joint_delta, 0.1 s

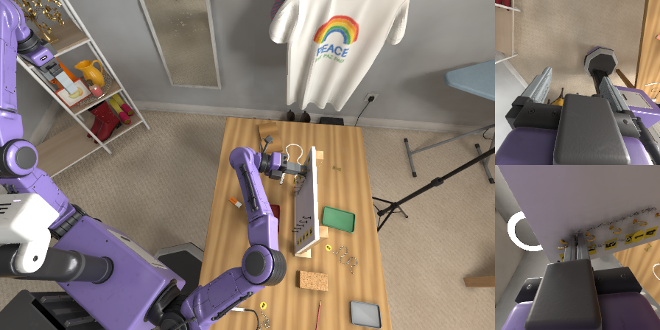R joints 125 29 58 88 -4 137 -36, 633 -324 1095, 44 -87 -21, -9 19 -98, 5. L joints 169 5 -32 51 73 -160 39, 393 436 1292, 0 0 -100, 0 -100 0, 94. Torso joints 629. Base. Camera 230 -359 1831, 39 25 -89, 54 -84 0

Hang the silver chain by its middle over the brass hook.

R483477508455518484477499 L500500500501500500500500 B500500500
